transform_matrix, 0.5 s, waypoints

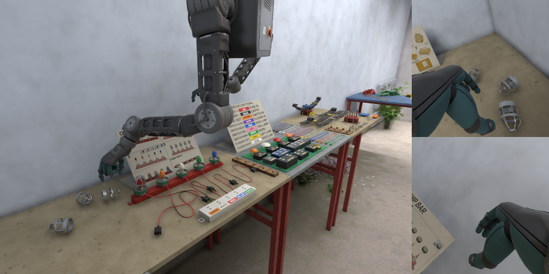R 318 -272 327, 57 10 -82, 80 15 58, 42, tips 15 18 124, 24 75 126, 6 75 125, -10 40 66. L 444 311 135, 21 -8 -97, -32 -95 0, 40, tips 19 -11 125, 15 -89 126, 6 -43 74, -10 -40 66. Base. Camera -251 978 588, 37 -87 -32, -92 -38 -2
right matrix: -0.179 0.804 0.568 0.318 0.984 0.149 0.100 -0.272 -0.004 0.576 -0.817 0.327; gripper: 0.042; thumb: 0.015 0.018 0.124; index: 0.024 0.075 0.126; middle: 0.006 0.075 0.125; ring: -0.010 0.040 0.066
left matrix: 0.923 -0.323 0.210 0.444 -0.314 -0.946 -0.077 0.311 0.223 0.005 -0.975 0.135; gripper: 0.040; thumb: 0.019 -0.011 0.125; index: 0.015 -0.089 0.126; middle: 0.006 -0.043 0.074; ring: -0.010 -0.040 0.066
base: 0.000 0.000 0.000

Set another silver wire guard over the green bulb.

right matrix: -0.179 0.804 0.567 0.318 0.984 0.149 0.100 -0.272 -0.004 0.576 -0.817 0.326
left matrix: 0.829 -0.117 0.546 0.512 -0.098 -0.993 -0.065 0.338 0.550 0.001 -0.835 0.088; gripper: 0.045; thumb: 0.016 -0.006 0.125; middle: 0.006 -0.044 0.074; ring: -0.010 -0.040 0.065
